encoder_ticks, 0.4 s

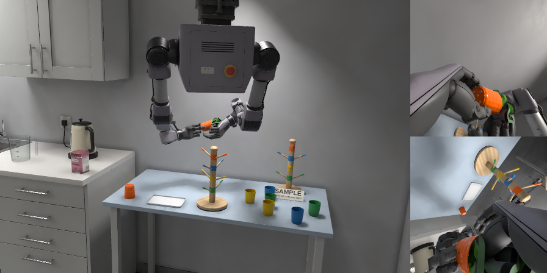R joints 21 -2 81 62 -107 154, 503 -35 1140, 30 95 -11, -75 17 -64, 37, tips 17 14 125, 22 66 125, 5 66 125, -11 40 66, -27 38 60. L joints 28 -2 46 103 -73 -14, 539 -27 1161, -31 -93 20, -95 31 -1, 42, tips 19 -16 125, 23 -74 125, 5 -73 126, -12 -43 56, -28 -40 51. Torso joints 746. Base. Camera -1498 201 1568, 97 -11 -22, -11 -99 3
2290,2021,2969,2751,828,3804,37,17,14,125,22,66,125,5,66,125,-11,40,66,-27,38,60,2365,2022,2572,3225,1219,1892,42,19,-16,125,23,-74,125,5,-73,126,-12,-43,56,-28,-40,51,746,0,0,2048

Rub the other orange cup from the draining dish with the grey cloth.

2327,2017,2941,2727,786,3807,33,15,11,125,21,57,126,5,58,125,-11,40,66,-27,38,59,2364,2023,2572,3222,1219,1886,27,19,-50,115,22,-57,122,5,-58,120,-12,-43,56,-28,-40,51,746,0,0,2048
